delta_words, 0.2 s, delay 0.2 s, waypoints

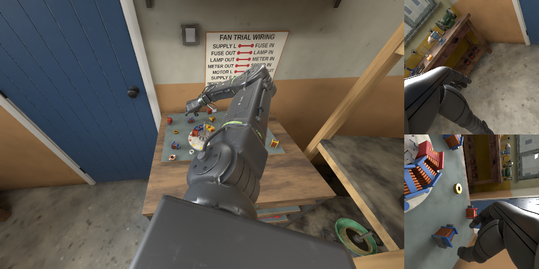R -66 474 684, -23 82 52, -91 0 -41, 24, tips 12 14 104, 13 65 105, 5 36 62, -8 34 55, -18 33 50. L -505 340 -221, 0 100 0, 97 0 -26, 81, tips 13 10 103, 18 -89 104, 3 -90 105, -11 -90 102, -24 -88 86. Base. Head -75 43. Camera 1406, 0 68 73, 100 0 0

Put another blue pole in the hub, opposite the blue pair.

R right 2 down 28 away 2 open 1t500500500i500500500m500500499r500500501l500500500 L near 1 tipaway 0 B500500500 E505500
